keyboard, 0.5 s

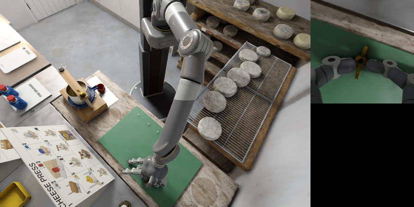R 6 838 31, -23 90 -36, -90 -6 44, 15, tips 0 -23 157, 30 124 158, 0 16 160, -30 124 158. Base. Camera 856, 4 88 48, 100 -5 0

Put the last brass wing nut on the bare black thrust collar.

> a21 r41 w18 x15 thumb 0 5 -1 index 0 -12 9 middle 0 -5 -1 ring 0 -12 8
